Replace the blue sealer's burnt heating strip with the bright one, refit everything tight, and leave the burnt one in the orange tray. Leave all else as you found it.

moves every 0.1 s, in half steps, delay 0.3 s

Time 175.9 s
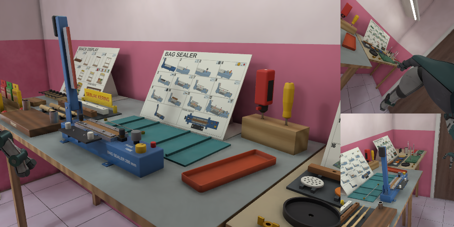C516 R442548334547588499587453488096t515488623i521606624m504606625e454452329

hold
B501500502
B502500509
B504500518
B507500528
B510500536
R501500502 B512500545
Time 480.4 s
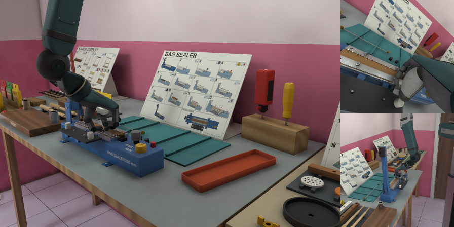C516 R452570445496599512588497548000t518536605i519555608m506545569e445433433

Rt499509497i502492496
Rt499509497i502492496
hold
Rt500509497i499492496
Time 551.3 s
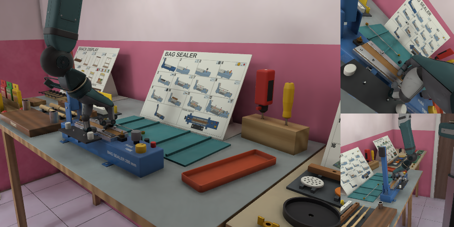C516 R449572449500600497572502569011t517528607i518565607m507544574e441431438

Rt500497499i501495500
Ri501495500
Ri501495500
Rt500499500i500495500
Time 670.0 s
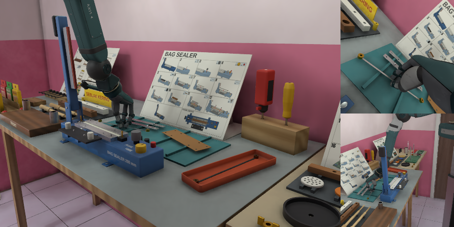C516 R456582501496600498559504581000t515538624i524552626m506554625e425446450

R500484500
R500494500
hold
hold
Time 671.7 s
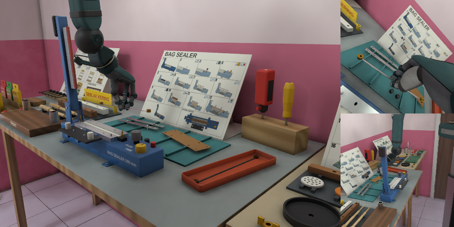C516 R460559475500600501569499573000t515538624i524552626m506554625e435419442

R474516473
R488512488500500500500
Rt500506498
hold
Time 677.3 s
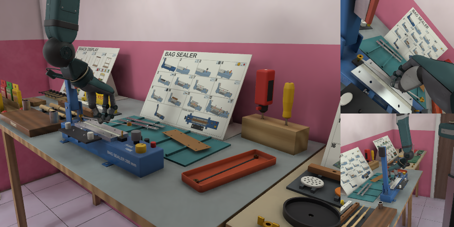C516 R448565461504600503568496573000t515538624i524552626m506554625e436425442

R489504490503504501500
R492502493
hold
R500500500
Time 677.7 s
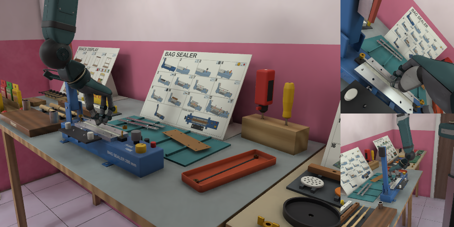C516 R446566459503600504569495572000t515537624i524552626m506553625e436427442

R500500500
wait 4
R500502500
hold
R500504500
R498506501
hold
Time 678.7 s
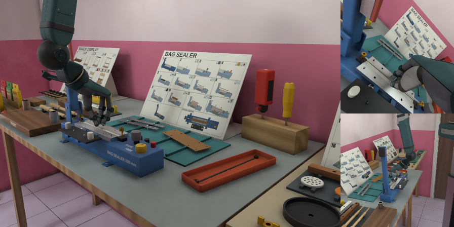C516 R446566458503600504570495572000t515537624i524552626m506553625e436427442

hold
R500500500
hold
Rt500504499i500497499
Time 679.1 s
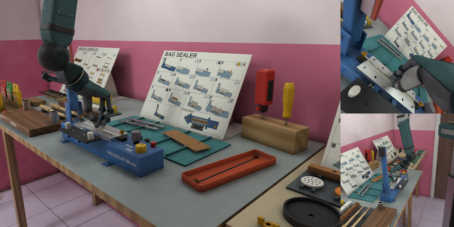C516 R446567459503600504570495572000t515537624i524552626m506553625e436428442

Rt500502500i500499500m500499500
Rt500499500i500501500m500501500
Rt500497500i500503500m500504500
Rt500495500i500505500m500506500
Rt500491500i499511499m500509500
Rt501495500i500509499
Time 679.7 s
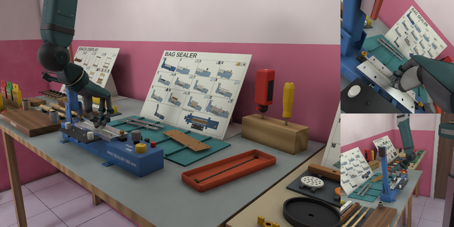C516 R446567459503600504570495572002t514536625i524553626m506554625e436428442

Rt501498500
Ri500502500
Rt500501500
hold
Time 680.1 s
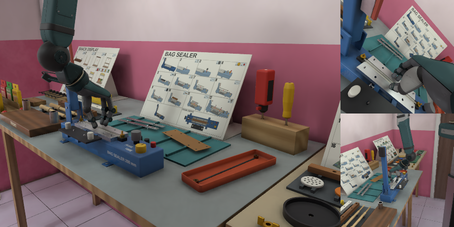C516 R446567459503600504569495572017t515529625i523562625m506562625e436428442

hold
R500480500t500497500i500503500m501504500
R500466500
R500470500t500497500
Rm500501500
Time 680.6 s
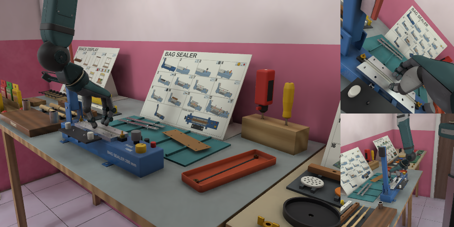C516 R446567459503600504569495572018t515530624i523564625m506563625e436428442

hold
hold
R517500517
R534500530501504502500
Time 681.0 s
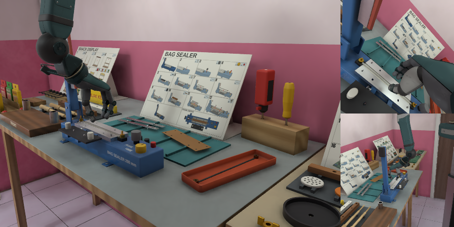C516 R446562458503600504570495572025t515527624i523567625m507567625e436423442

R554504539503512505500
R566508537507520510500
R566508528508526512500
R561510518509528514500
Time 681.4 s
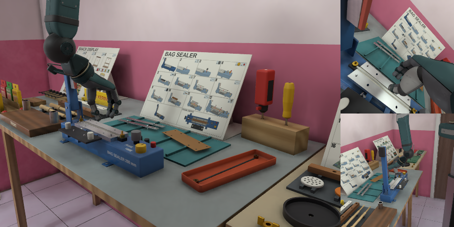C516 R450562462502600504571496570025t515527624i523567625m507567625e436423442

R558512510510528513500
R557516509510528513500
R553530508510526511500
R546546509507522510500
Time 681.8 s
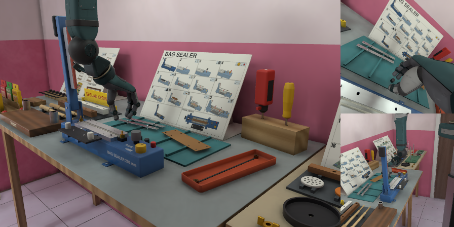C516 R463564468494599510583499556025t515527624i523567625m507567625e439424439

R530552508505514506500
R515546504
R504528500
hold
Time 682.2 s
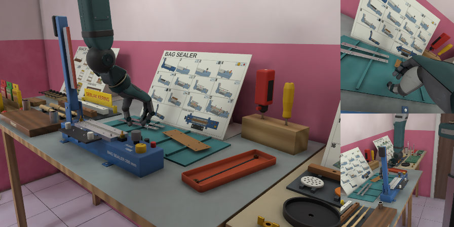C516 R473571471489598518591503541025t515527624i523567625m507567625e442431436

hold
hold
R501514497
R500526496
R498530496
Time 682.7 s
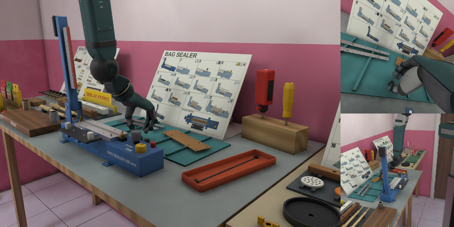C516 R474576471489598518591503540025t515527624i523567625m507567625e442438436

R500524500
R500514500
hold
hold
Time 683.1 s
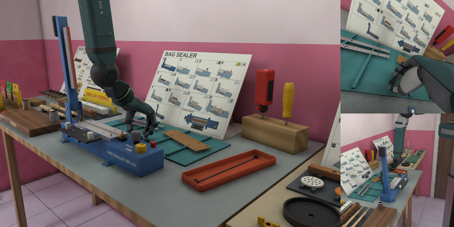C516 R474580470489598518591503540025t515527624i523567625m507567625e442442435

Rt500506500i500495500m500496500
hold
Ri500495500m500495500
Rt500505500i500495500m500495500
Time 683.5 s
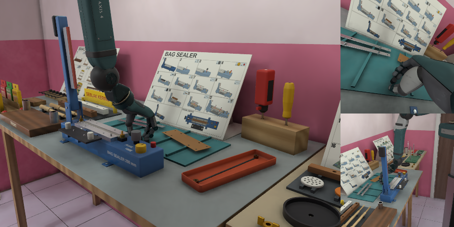C516 R474582471489598518591503540024t515527624i523567625m507567625e442444435

Rt500504500i500495500m500496500
Rt500505500i500495500m500495500
Rt500500499i500500499m500495500
Rt500499499i500500499m500498500
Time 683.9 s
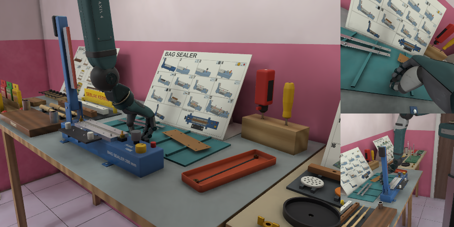C516 R474582470489598518591503540012t515534625i524561626m507561625e442444435

Rt501506498i499496499
Rt501511497i499494499m500499498
Rt501510498i499495499m500499499
hold
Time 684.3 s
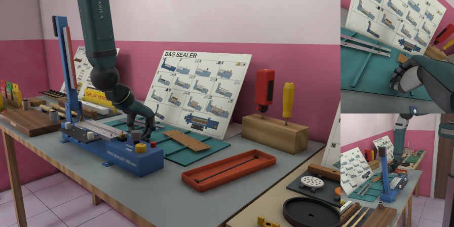C516 R474582470489598518591503540010t515533624i524559625m507558625e442444435

Rt501507498
Rm499497499
hold
R500494500
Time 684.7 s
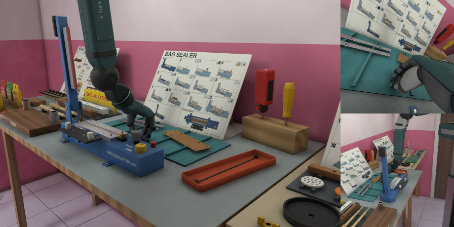C516 R474582470489598518591503540008t515535624i524559626m507559625e442444435

R500480500t501508498i499494498
R500474500
hold
hold
R500500500
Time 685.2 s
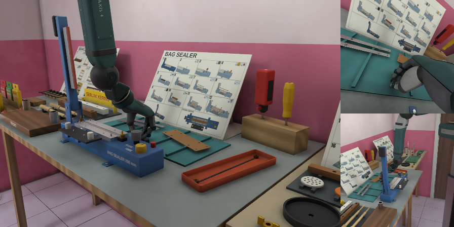C516 R474580470489598518591503540008t515535624i524559626m506558625e442442435

hold
R499484498t502509498
R496456495i499494498
R485432496500498500500
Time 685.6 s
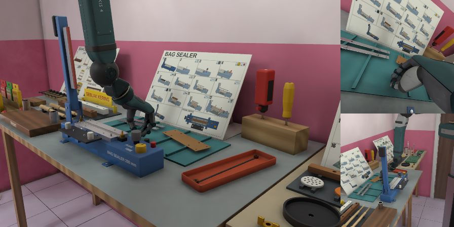C516 R474578470489598518591503540008t514535624i524559626m506558625e442440435

R466420498500496500500i499493498m500497498
R443430507500490500500
R421454515500484500500
R405474525498480501500
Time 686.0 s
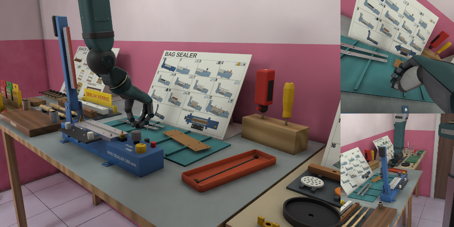C516 R471566470489598518591503541008t515536625i524559626m506558625e442428436

R400484527498478501500
R398486528500478500500
R397490524500478500500
R399494521500478500500
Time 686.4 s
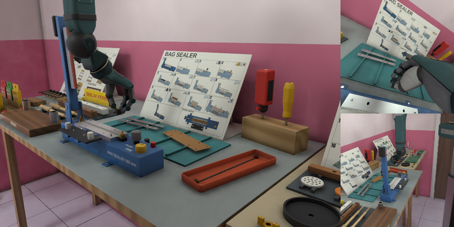C516 R453559473487598516585503553007t515535625i524558626m506558624e434420443

R402504513500478500500
R419514507501484502500
R448524502501490502500
R475522503
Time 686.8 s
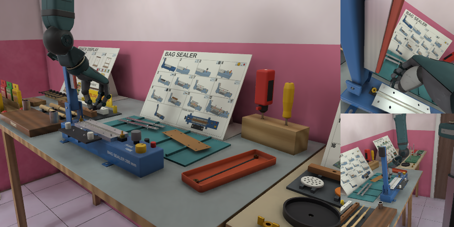C516 R436558477485598514577502564007t515535625i524558626m506558624e426418449

hold
R496502502500498500500
hold
R498500501t502510497m500498500
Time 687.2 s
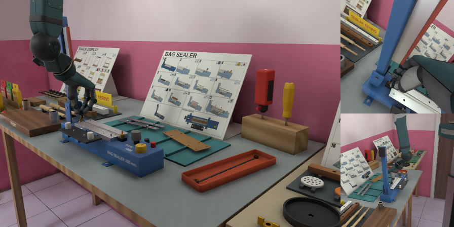C516 R427562477484598514573502569007t515535625i524558626m506558624e420422453

R499500503498500501500
R499502503497496499500
R498504501497496499500t502509497i498492497
R498506501
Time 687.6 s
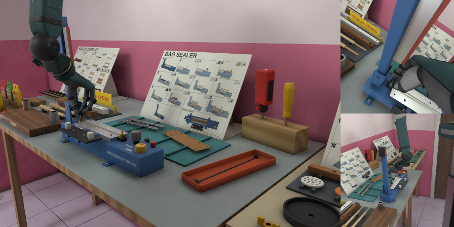C516 R426562477484598513572502569007t515536625i524558626m506558625e420422454

R500508500
R500508500
R499508498
hold
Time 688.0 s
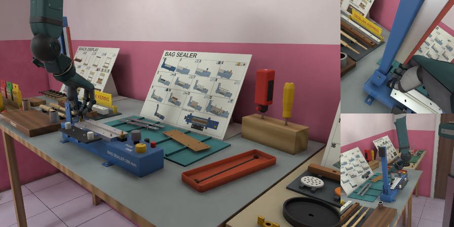C516 R426563478484598512571503570007t515535624i524558625m506558625e420423454

hold
hold
R502500499
R502496499
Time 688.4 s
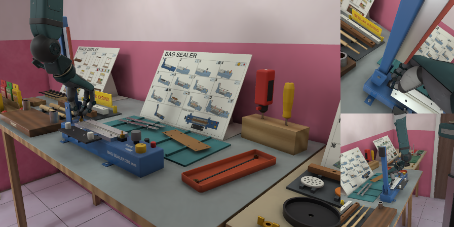C516 R426563478484598512571503571007t515535624i524558625m506558625e420423454

R502494499
R501492502
R501494502
hold
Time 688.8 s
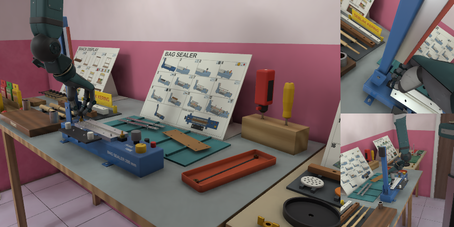C516 R426563477484598511571503570007t515535624i524558625m506558625e420423454

hold
R502500499
R502502499499498498500
R502504499
R500508500
R500508500
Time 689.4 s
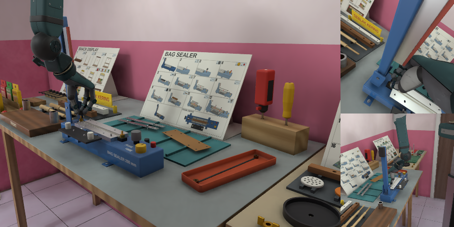C516 R426562478484598511571503570007t515535624i524558625m506558625e420422454

R500508500
hold
R500506500
hold
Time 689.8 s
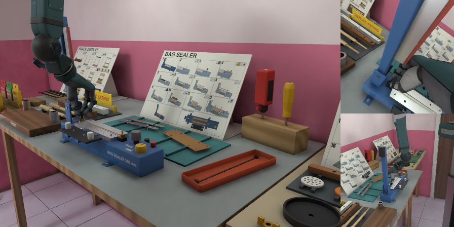C516 R427563478485598511570503571007t515535624i524558625m506558625e420423454

hold
R499498498
R499494498
R498492496
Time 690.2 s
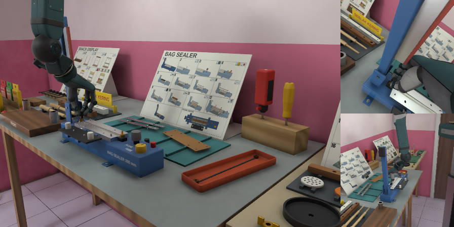C516 R427563478485598511570503571007t515536624i524558625m506558625e420423454

R496490495
hold
hold
hold
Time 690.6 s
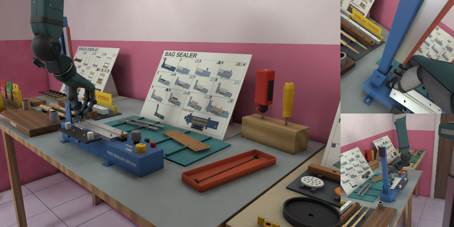C516 R427562477485598511570503571007t515536624i524558625m506558625e420422454

R501504502
R500506500503502501500
R500508500
R500508500
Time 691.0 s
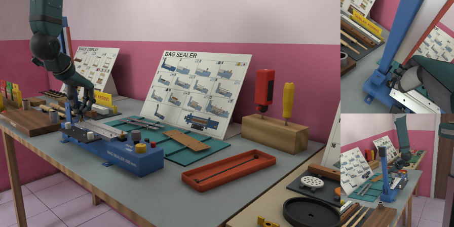C516 R426562477485598511570503571007t515536624i524558625m506558625e420422454

R500508500
R500508500
R500506500
hold
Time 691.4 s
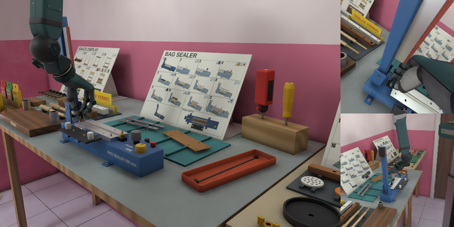C516 R426563477485598512571502570007t515536624i524558625m506558625e420423454

hold
R500502500t503511497i498491497m500496498
R500506500t503517494i497488495m500493496
R500508500t504521493i497486495m500492496
R499508498t504521492m500492496
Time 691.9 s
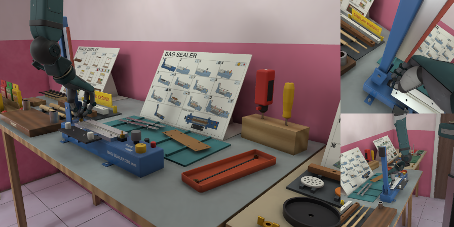C516 R426564477485598512571502570007t515536624i524558625m506558625e420425454

R499506498
R499508498i496486494
R499510498
R497512499
